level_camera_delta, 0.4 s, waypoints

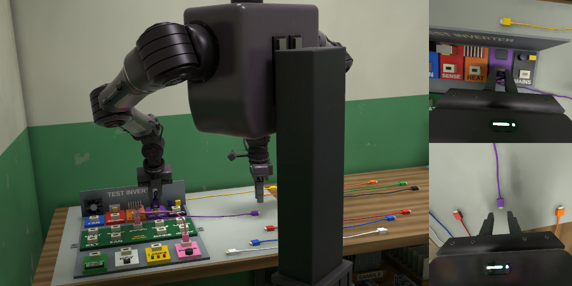R 125 538 1483, 0 100 0, -6 0 100, 30. L -223 532 1496, -8 93 35, 98 1 22, 17. Base. Camera 1442, -1 23 97, 100 5 0

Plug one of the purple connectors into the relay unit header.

R500501501 L501504498515501503483 B500500500
